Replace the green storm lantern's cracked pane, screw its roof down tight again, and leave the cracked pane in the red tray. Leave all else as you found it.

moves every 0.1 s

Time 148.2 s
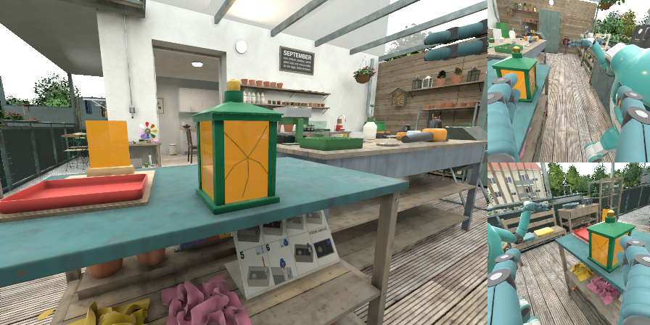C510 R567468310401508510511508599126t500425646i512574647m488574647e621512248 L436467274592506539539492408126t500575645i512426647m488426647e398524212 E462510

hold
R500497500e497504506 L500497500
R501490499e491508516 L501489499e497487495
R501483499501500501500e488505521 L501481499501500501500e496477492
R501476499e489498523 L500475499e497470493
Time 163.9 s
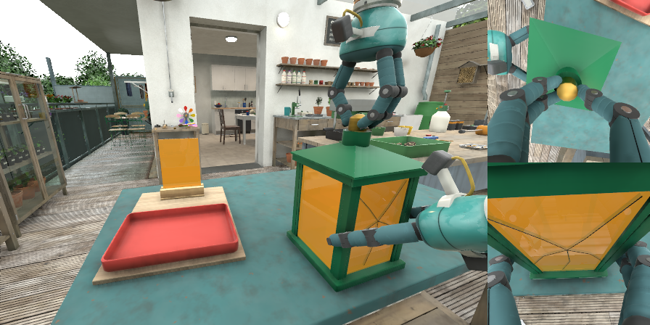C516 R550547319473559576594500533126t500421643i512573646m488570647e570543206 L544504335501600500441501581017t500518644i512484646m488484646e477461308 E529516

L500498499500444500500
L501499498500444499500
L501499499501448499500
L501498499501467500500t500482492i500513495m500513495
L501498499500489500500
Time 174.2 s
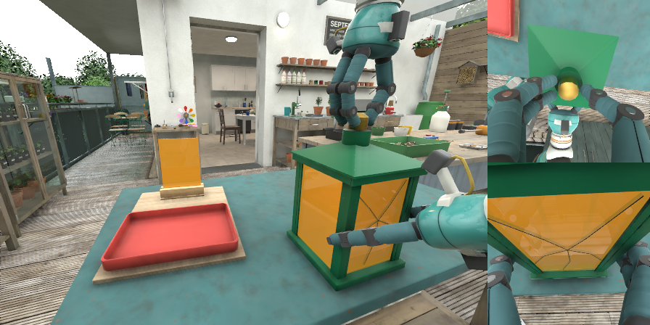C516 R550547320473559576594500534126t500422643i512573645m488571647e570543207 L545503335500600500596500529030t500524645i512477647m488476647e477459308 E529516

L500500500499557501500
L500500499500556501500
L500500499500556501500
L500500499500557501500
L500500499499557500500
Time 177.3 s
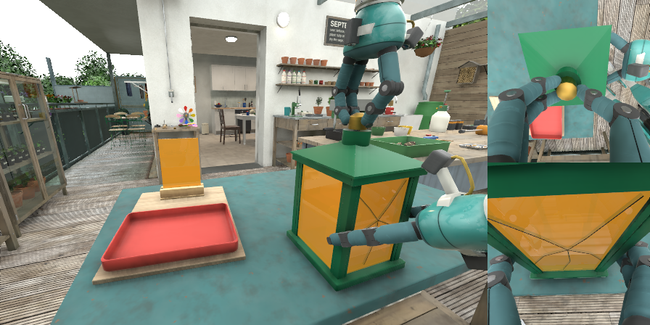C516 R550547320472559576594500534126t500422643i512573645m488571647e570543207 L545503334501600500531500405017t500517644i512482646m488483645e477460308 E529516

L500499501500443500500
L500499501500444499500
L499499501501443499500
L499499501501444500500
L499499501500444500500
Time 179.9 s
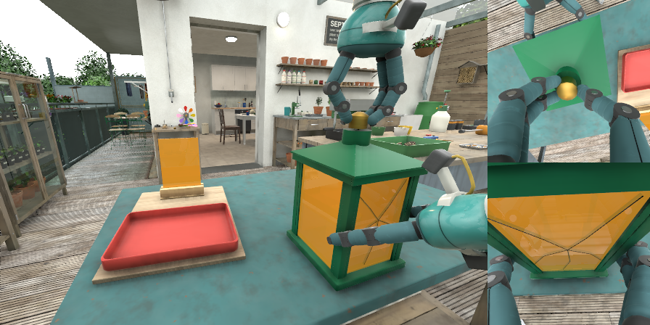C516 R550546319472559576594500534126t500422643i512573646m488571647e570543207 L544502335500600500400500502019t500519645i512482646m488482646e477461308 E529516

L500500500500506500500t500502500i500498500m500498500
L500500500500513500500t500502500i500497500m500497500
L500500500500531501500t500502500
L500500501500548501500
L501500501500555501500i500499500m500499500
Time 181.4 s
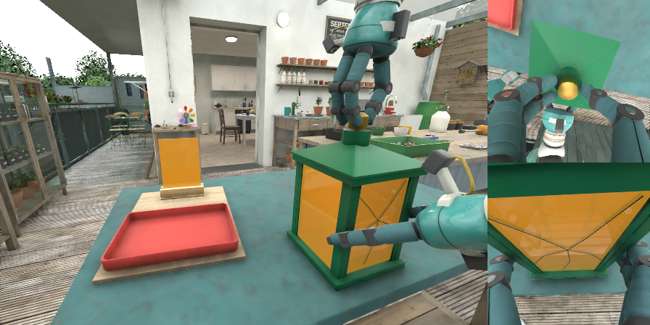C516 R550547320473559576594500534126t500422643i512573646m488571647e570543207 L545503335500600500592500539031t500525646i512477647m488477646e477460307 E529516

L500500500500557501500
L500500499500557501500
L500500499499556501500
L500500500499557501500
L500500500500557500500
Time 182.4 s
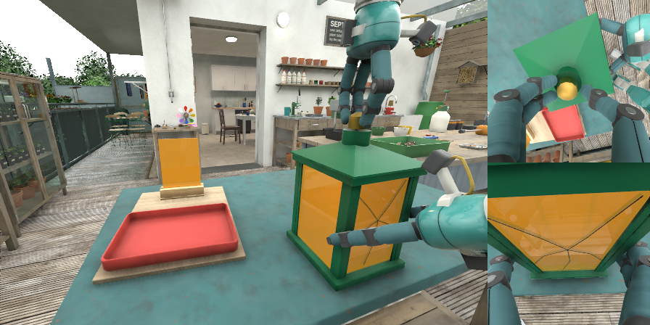C516 R550547320473559576594500534126t500422643i512573646m488571647e570543207 L544503334500600500481500402031t500525646i512477647m488477646e476459308 E529516

L499500501500557501500
L500500501500557501500
L500500500499552501500
L499500500499532501500
L500500500500512500500
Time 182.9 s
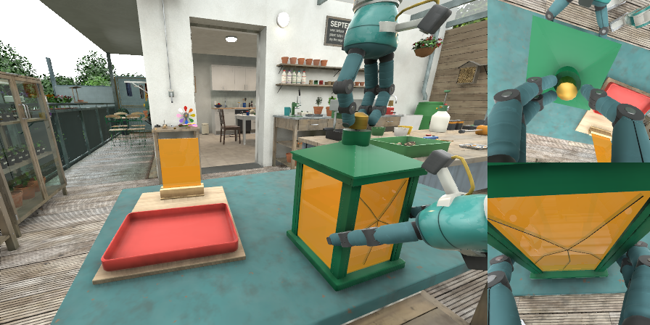C516 R550547320473559576594500534126t500422643i512573646m488571647e570543207 L544503334500600500415500448031t500525646i512477647m488477646e476458308 E529516

hold
hold
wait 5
Lt500495500i500505500m500504500
L500501500500499500500
Lt500494500i500505500m500504500
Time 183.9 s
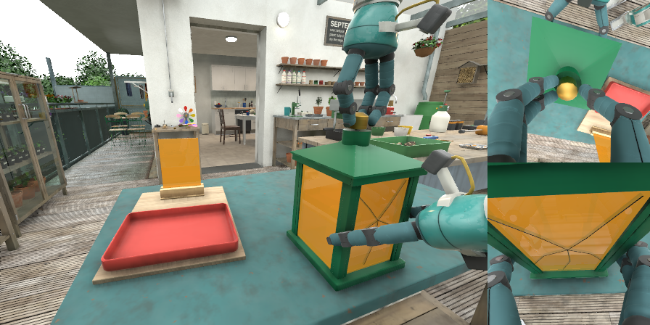C516 R550547320473559576594500534126t500422643i512573646m488571647e570543207 L544503334500600500415500448024t500521646i512480647m488479646e476458308 E529516

L500500500500498500500t500499500i500501500m500501500
L500500500500493500500t500492497i500506498m500505498
L500500500500485500500t500486494i500511496m500510497
L500500500500469500500t500488495i500509497m500508497e501503500
L501499500500452499500t500487495i500510497m500509498
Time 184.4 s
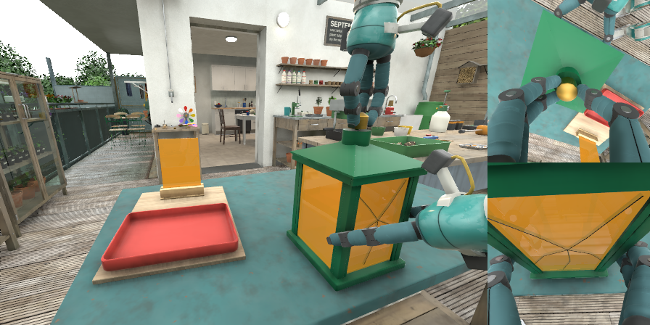C516 R550547320472559576594500534126t500422643i512573646m488571647e570543207 L544503334500600500431500427019t500518645i512482646m488482646e476459308 E529516

L501499500501445499500t500485494i500512496m500510497
L500499500501444500500
L500499500500443499500i500512496m500511497
L501499500500443499500m500510496
L500499500500443499500t500486495i500511497m500509497
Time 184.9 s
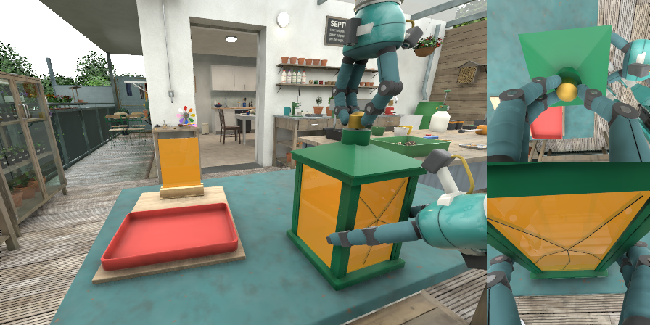C516 R550546320472559576594500534126t500422643i512573646m488570647e570543207 L545503334500600500530500405018t500518645i512483646m488483646e477459308 E529516

L500499500500443499500t500487495i500510497
L500499501500443500500m500508497
L500499501500443500500m500509497
L500499500501444499500t500489496i500509497m500507498
L500499500501443499500i500508497
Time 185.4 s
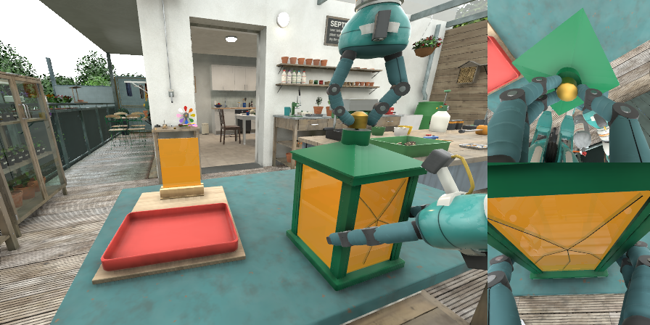C516 R550546320472558576594500534126t500422643i512573646m488570647e570543207 L545503335500600500598500482018t500518645i512483646m488483646e477459308 E529516

L500499500500443499500t500490496m500506498e502503499
L500499500500444499500
L499499500500444500500
L499499500500443500500i500507497
L500499500501443499500i500507498
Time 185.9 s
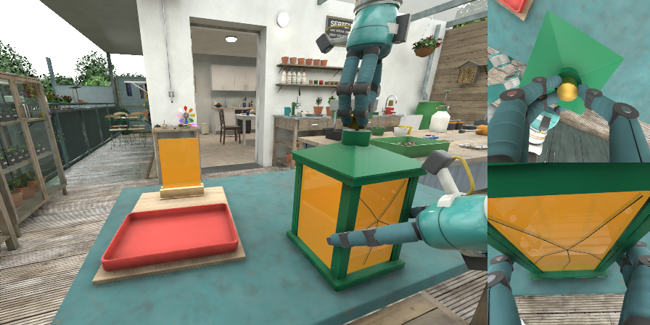C516 R550547319472558576594500534126t500422643i512572646m488570647e570543207 L545503335500600500563500578018t500518645i512483646m488483646e478460307 E529516

L499499500501443499500
L499499500500443499500
L499499500500443499500
L499499500500443500500
L500499499500443500500
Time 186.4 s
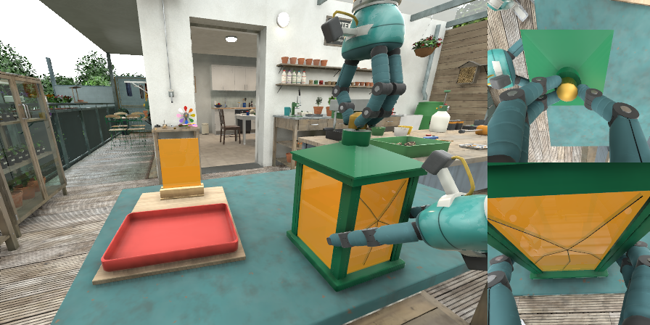C516 R550547319472559576594500534126t500422643i512573646m488570647e570543207 L544503335500600499461501592018t500518645i512483646m488483646e477460307 E529516

L500499499501443499500
L500499499501444499500
L500499499501443499500e501504500
L500499499500447500500
L500499500500468500500
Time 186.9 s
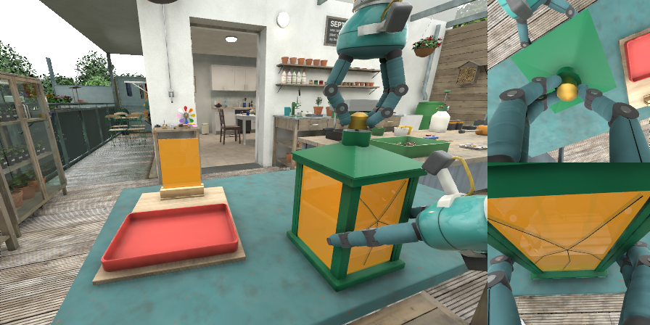C516 R550547319472559576594500534126t500422643i512573646m488570647e570543207 L544503335500600500401500511018t500518645i512483646m488483646e477462307 E529516

L500499500500488500500
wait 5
L500498500
hold
hold
L500498500500501500500t500491497i500506498m500505498
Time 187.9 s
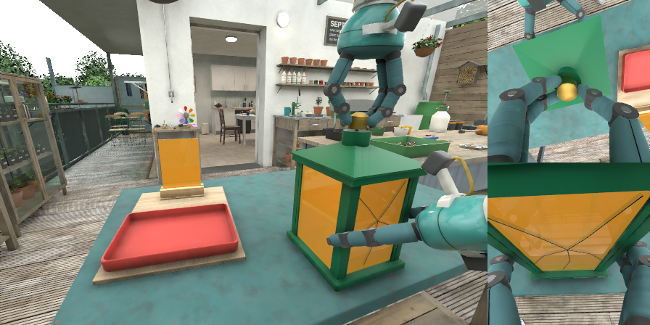C516 R550547320473559576594500534126t500422643i512573646m488570647e570543207 L544503335500600500400500501019t500518645i512483646m488483646e477462307 E529516

L500498500500502500500t500497499i500502499m500502499
L500498500500506500500t500501500i500499500m500499500
L500499500500513500500t500502500i500498500m500498500
L500499500500531500500t500503500i500497500m500497500
L500500500500548501500t500503500i500496500m500496500
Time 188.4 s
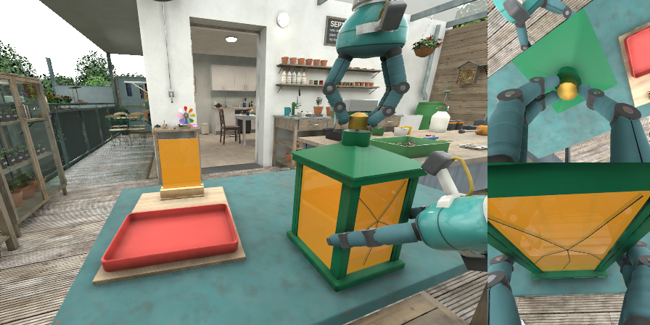C516 R550547320473559576594500534126t500422643i512573646m488570647e570543207 L544503335501600500407501536025t500522646i512480647m488480646e477461307 E529516

L500500500500555501500i500497500m500497500
L501501500500557501500t500502500
L501500501500557501500i500499500
L501500501500557501500
L501500500499557501500
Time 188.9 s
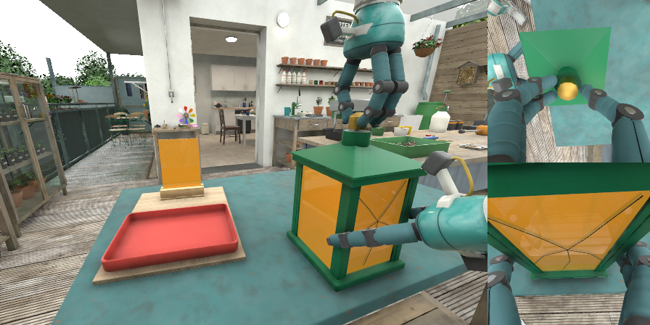C516 R550547320473559576594500534126t500422643i512573646m488570647e570543207 L545503335500600500488500599030t500524646i512477647m488477646e477460307 E529516

L500500500499557501500
L500499500500557500500
L501500500500557500500m500499500
L501500499500557501500
L501500499500557501500
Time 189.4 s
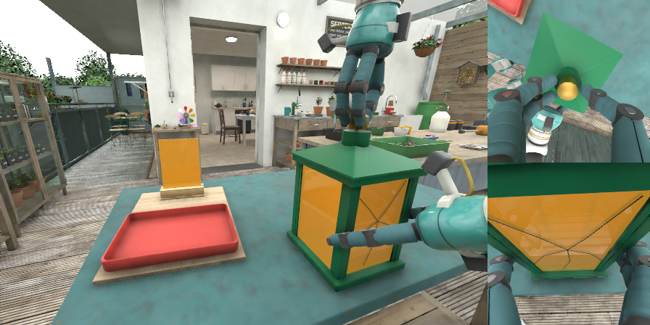C516 R550547319473559576594500534126t500422643i512573646m488570647e570543207 L545503335500600500582500557030t500524646i512477647m488476646e478459307 E529516

L500500500499557501500
L500500500499556501500e500503501
L500499499500556500500
L500500499500553500500
L500498500500534500500
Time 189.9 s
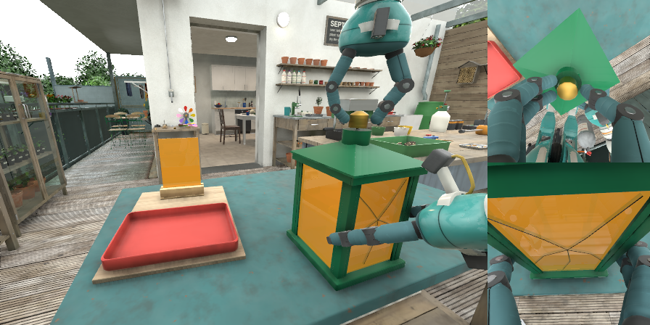C516 R550546319473559576594500534126t500422643i512573646m488570647e570543207 L545502334501600500592500461030t500524646i512477647m488476646e477459308 E529516

hold
hold
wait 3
L500501500
hold
hold
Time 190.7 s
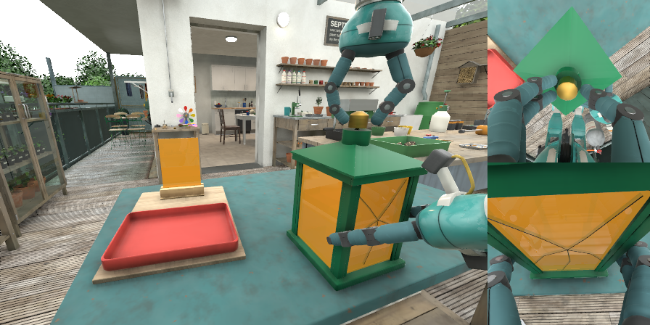C516 R550546320473559576594500534126t500422643i512573646m488570647e570543207 L545502334500600500591500458030t500524646i512477647m488476646e477459308 E529516

hold
Lt500495500i500505500m500504500
L500500501
Lt500495500i500505500m500504500
L500500500500498500500t500499500i500503500m500504500
L500500500500493500500t500492497i500505498m500504499
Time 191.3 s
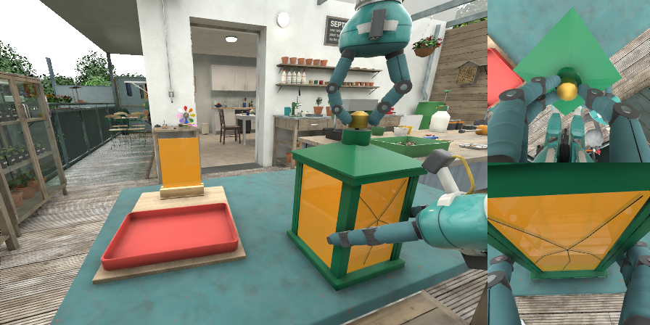C516 R550546320473559576594500534126t500422643i512573646m488570647e570543207 L545502335500600500592500460022t500520646i512482647m488481647e477459308 E529516

L500500501500485500500t500486494i500510496m500509497
L500500501500468500500t500486494
L500500501500452500500t500485494i500510496m500510496
L500499501501445499500
L500499501501444499500t500484494i500512496m500511496
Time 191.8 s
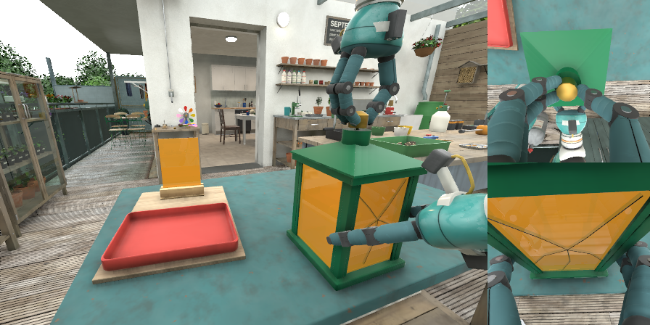C516 R550546320472559576594500534126t500422643i512573646m488570647e570543207 L545503335500600500594500535018t500518645i512483646m488482646e478459307 E529516

L499499500500443499500
L499499500500443499500
L500499500500444500500
L500499500500444500500t500485494i500511497
L500499500501443499500
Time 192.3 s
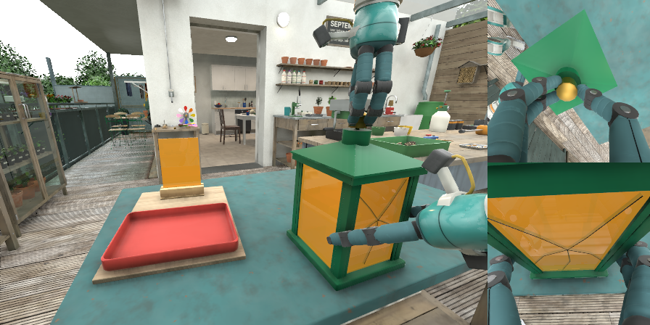C516 R550546320472559576594500534126t500422643i512573646m488570647e570543207 L545502335500600500514500599018t500518645i512483646m488482646e478459307 E529516

L499498500501443499500t500486495i500510497m500510497
L499498499500444499500e500503500
L500497499500444499500t500487495m500509497
L500497499501443500500t500488495i500509497m500508497
L500498499501443500500m500509497
